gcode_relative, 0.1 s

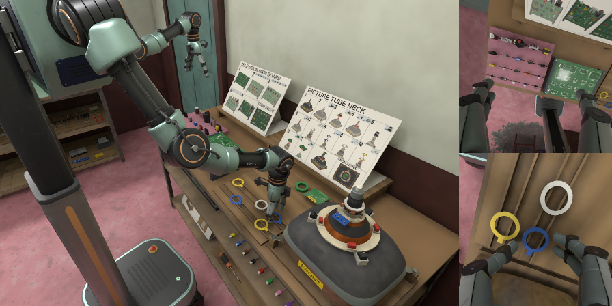R 421 -457 44, 0 1 -100, 96 27 0, 54, tips 0 -36 145, 12 35 146, -12 35 146. L 656 237 361, 0 0 -100, 0 -100 0, 126, tips 0 75 145, 12 -74 147, -12 -74 147. Base. Camera -139 -849 760, 56 61 -56, 72 -69 -4

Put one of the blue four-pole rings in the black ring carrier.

T1 G91 G1 X0.2 Y-0.3 Z-5.9 A0.0 B0.0 C0.0 S54.3
